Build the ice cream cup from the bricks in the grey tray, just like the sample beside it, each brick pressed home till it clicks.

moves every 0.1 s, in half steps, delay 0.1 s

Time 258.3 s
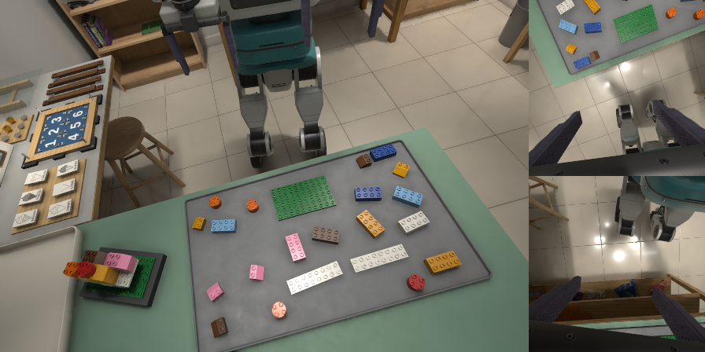C558 R444618411500600500600500502128e373563432 L526598394500600500400500498128e584544440

hold
R500494500 L500494500
R500480500e500482500 L500480500e500482500
R500464500e500464500 L500464500e500464500
R500456500e500456500 L500454500e500456500
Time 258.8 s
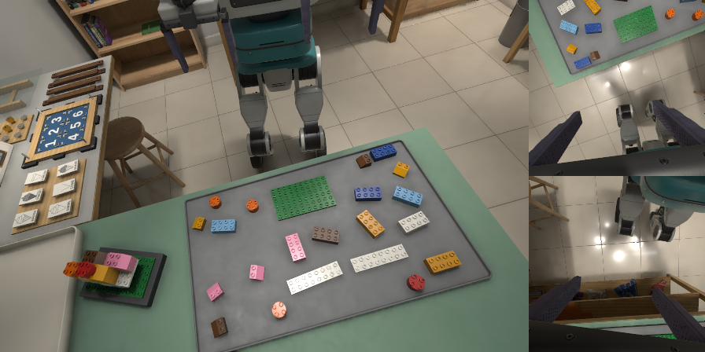C558 R444615411500600500600500502128e373561432 L526594394500600500400500498128e584543440

R500458500e500458500 L500458500e500458500
R500466500e500460500 L500466500e502460499
R500480500e499476498 L500482500e502474499
Re500492500
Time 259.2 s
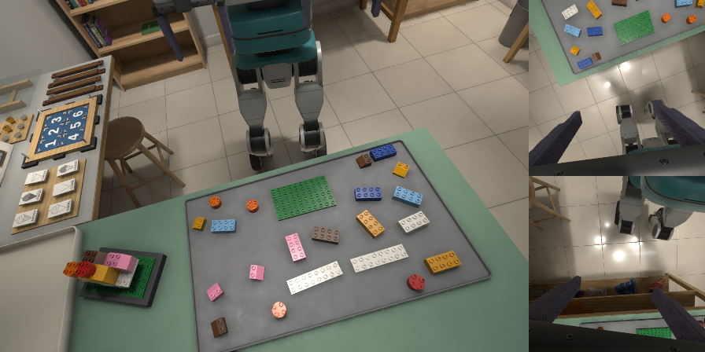C558 R444607411500600500600500502128e373552432 L526586394500600500400500498128e584533440

hold
R500500500
hold
hold
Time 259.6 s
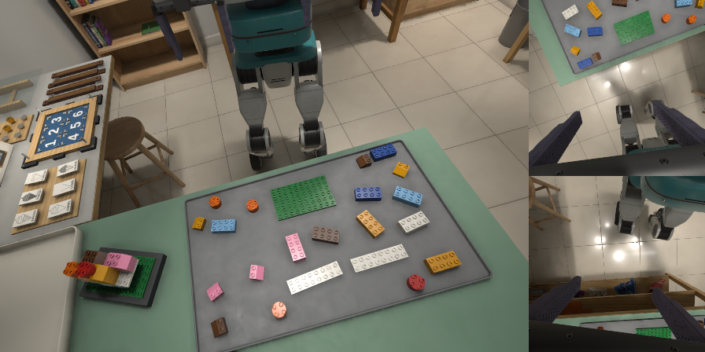C558 R444607411500600500600500502128e373551432 L527586394500600500400500498128e584532440

B506500498
B518500493
B533500486
B546499481
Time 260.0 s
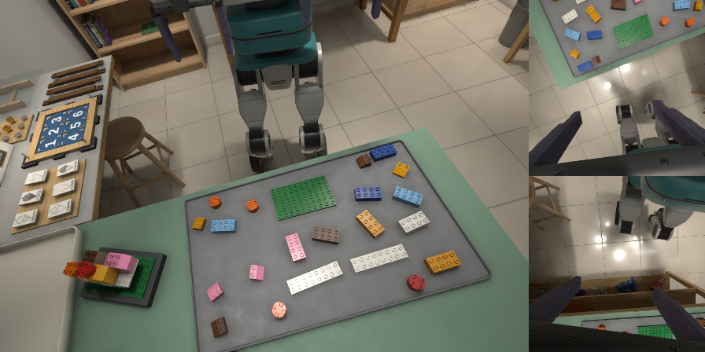C558 R443606407500600500600500501128e373551430 L525585389500600499400500499128e584532436

B554499478
B556499477
B552499479
B544499483
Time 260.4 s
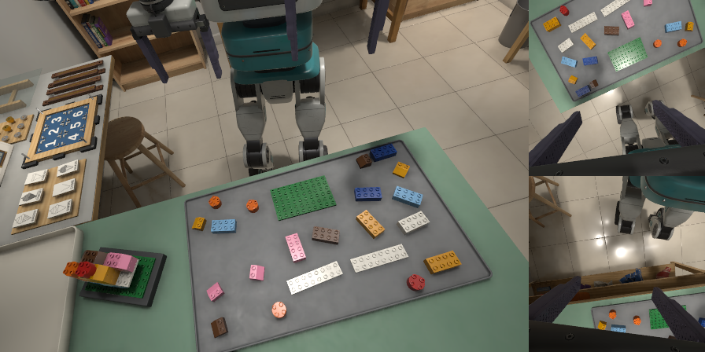C558 R437607386500600500600500494128e368551415 L518586362500600500400500506128e580532408

B531499487
B515500494
B506500505
B511500521
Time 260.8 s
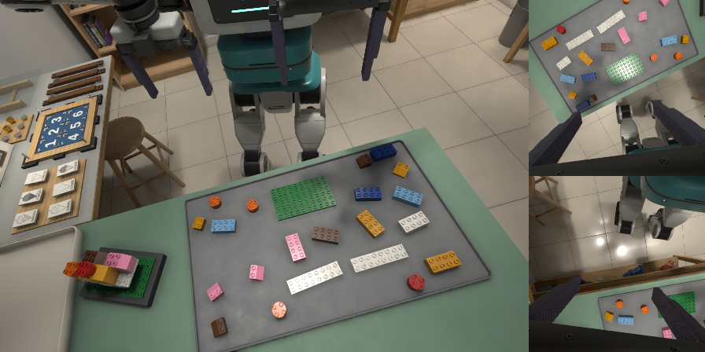C558 R434607375500600500600500491128e365551405 L513586349500600501400500509128e576532389

R502500499 B523501538
L502504492 B534502553
L504502495 B540502561
B542502563
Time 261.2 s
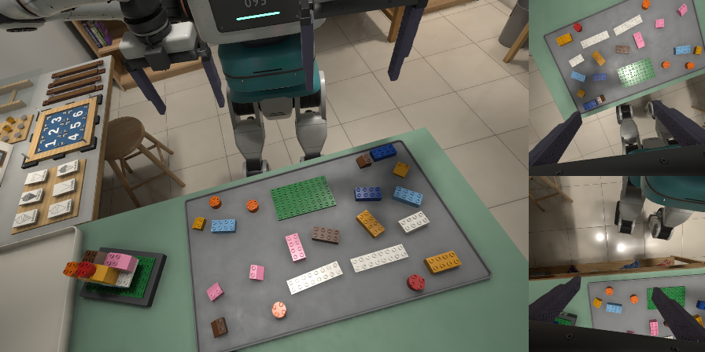C558 R444607359500600500600500504128e371551384 L527586344500600500400500496128e582532391

B539502559
B532502549
B521501534
B509500516
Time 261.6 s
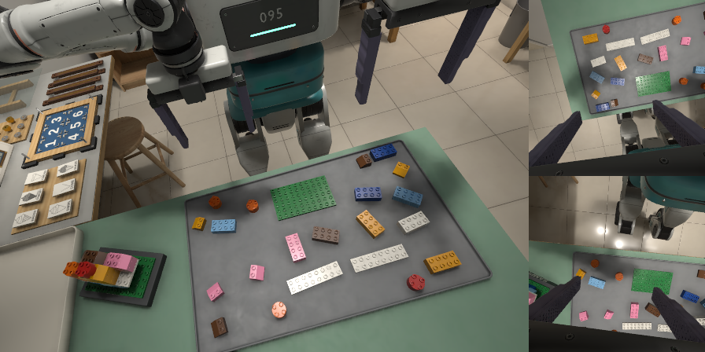C558 R461607338500600500598500520128e386551349 L545586337500600500402500480128e592532393

L495498503
hold
hold
hold
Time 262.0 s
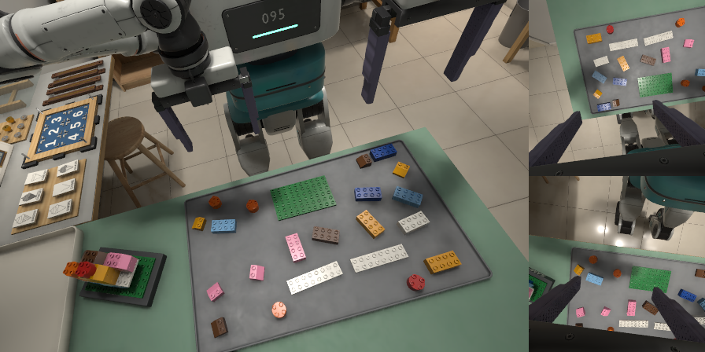C558 R462607338500600500598500522128e388551344 L546586337500600500402500478128e593532394

hold
L500500500
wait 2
R487526487500504500460 L505532511500518500460
R474554472500508500460 L512566525500538500460
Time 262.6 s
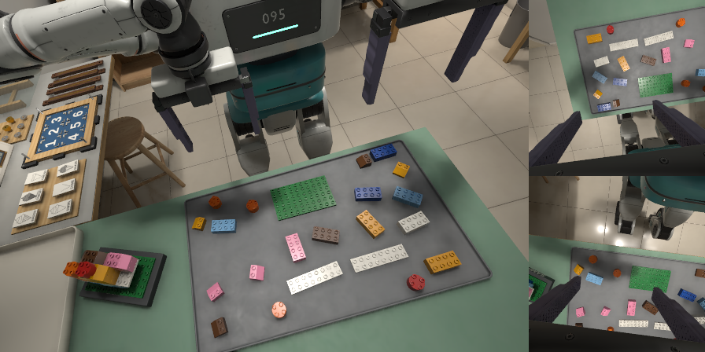C558 R462607337500600500598500521128e388551344 L546586337500600500402500480128e593532393

R462578458500512500460 L516592535500556500460
R455590451500514500500 L520606540500566500460e552552516
R451596449500514500460 L520616544500568500460e548556518
R451596449498514501500 L520616544500568500460e546560517
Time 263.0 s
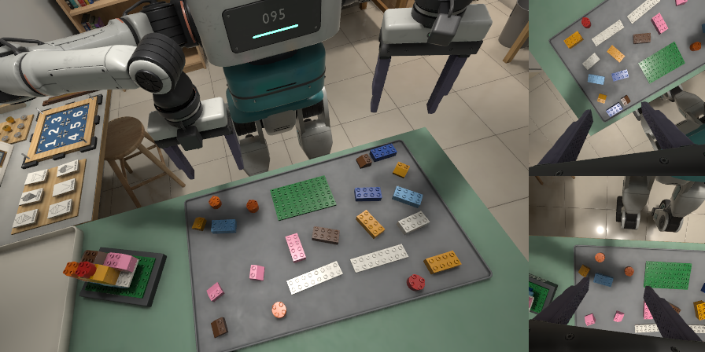C558 R453625328500600501599500512088e381560345 L550608345500600500403500523088e603542396

R451596449498514501500 L522616543500570500500e540562516
R453592452497514499500 L522616543502570499500e536560517
R460578459497512499500 L520616544502568499500e531560517
R470556470498508501500 L520614544500568500500e528560520
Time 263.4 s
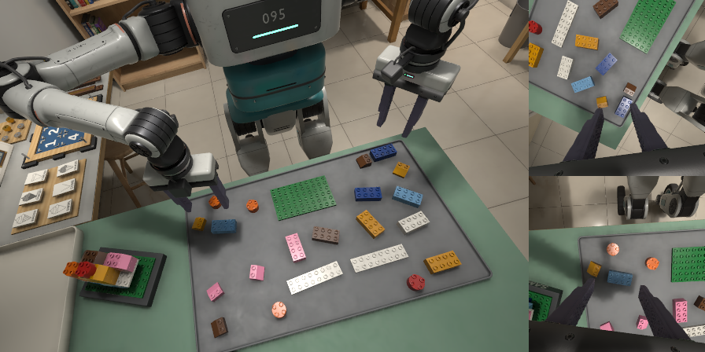C558 R443646317500600500600500502080e375571347 L554634355500600500428500569048e612555400

R483528482 L521610541500566500500e527556522
R496510493 L519604538500562500500e518550516
L514582527500544500500e512536511
L507558514500524500500
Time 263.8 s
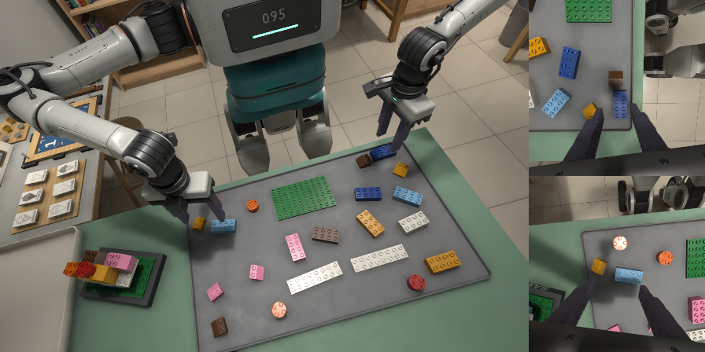C558 R440651314500600500600500499080e374574348 L558657363500600500468500595048e618568404

L502530506500510500500
hold
hold
hold
hold
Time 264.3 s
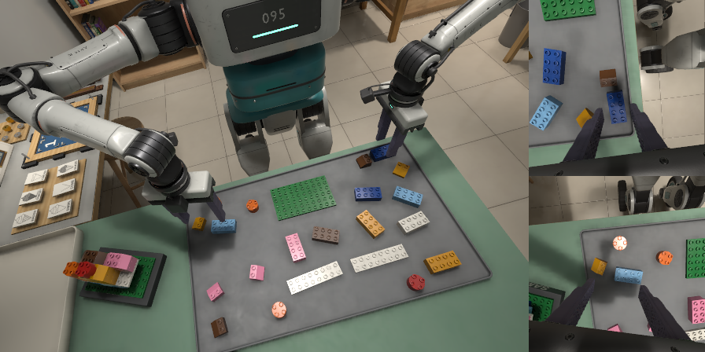C558 R440651314500600500600500499080e374574348 L559663365500600500475500597048e618571404

L500514500
L500528500
L500534500
L500530500
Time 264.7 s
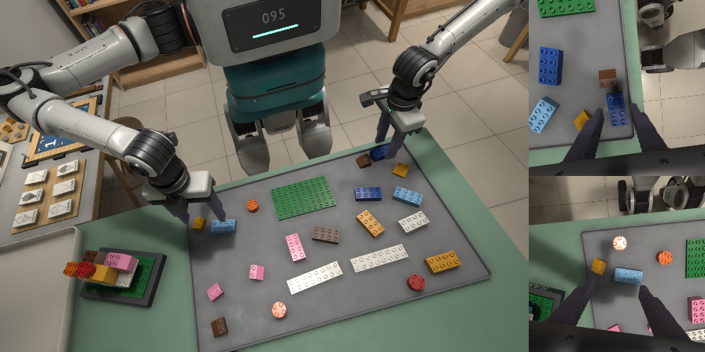C558 R440651314500600500600500499080e374574348 L559667365500600500474500597048e618572403

L500518500
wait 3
L500500500500500500460
L500500500500500500460
L500500500500500500460
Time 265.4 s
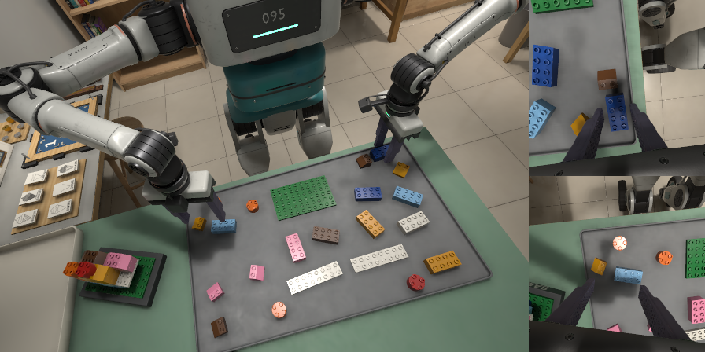C558 R440651314500600500600500499080e374574348 L559670365500600500474500597048e618574402

hold
L500500500500500500460
L500500500500500500490
L497484499500498500490
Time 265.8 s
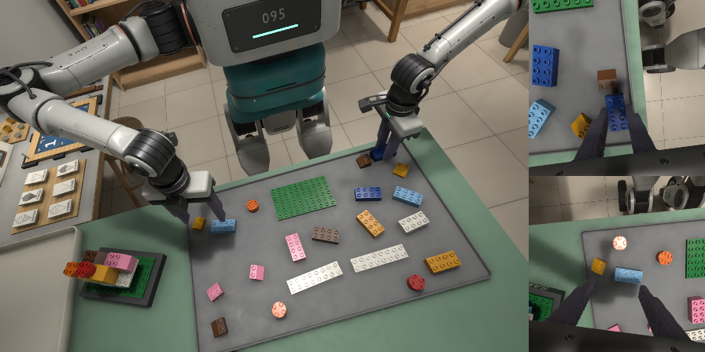C558 R440651314500600500600500499080e374574348 L559670365500600500474500597030e618574402

L496454498500496500490
L475442488500482500500
L442454472500460500500
L417472460500444500500
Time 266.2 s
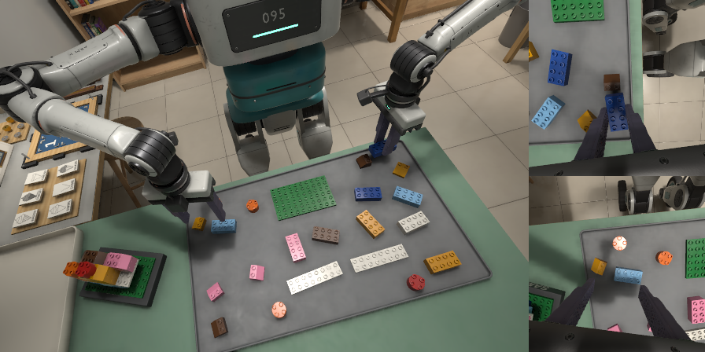C558 R440651314500600500600500499080e374574348 L555661363500600500464500593030e617571401

L406490455500436500500
L405498453501434502500
L405500453499434503500e423494415
L405502453498434501500e416494422
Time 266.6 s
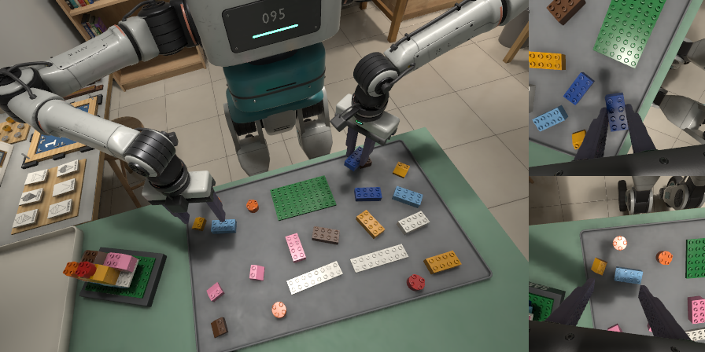C558 R440651314500600500600500499080e374574348 L535658352501600501425500566030e604568379

L405506453498432501500e414500430
L405510453498432501500e412508439
L405510453498434501500e411510447
L409510455498436501500e415514456
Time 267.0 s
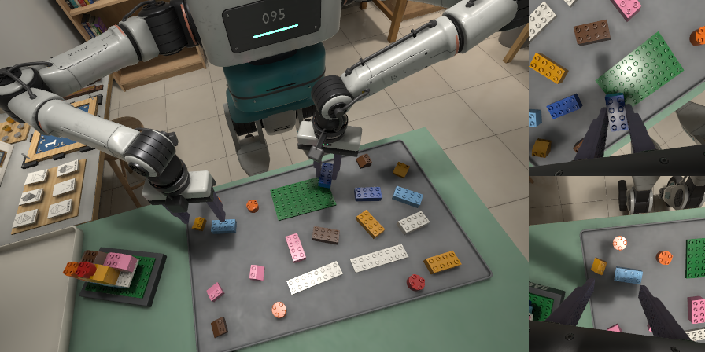C558 R440651314500600500600500499080e374574348 L514660342501600501402501522030e584568363

L416508458498440501500e421514466
L433512466498452501500e435514476
L458518478498470501500e459512487
L480518489498484501500
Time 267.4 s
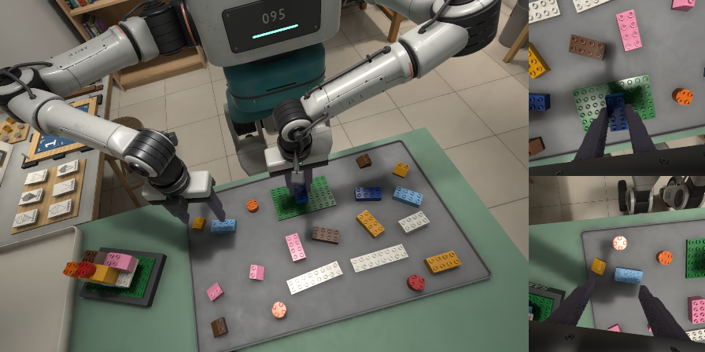C558 R440651314500600500600500499080e374574348 L497662334501600501402501482030e566571355

L492510496
L499502498
hold
hold
hold
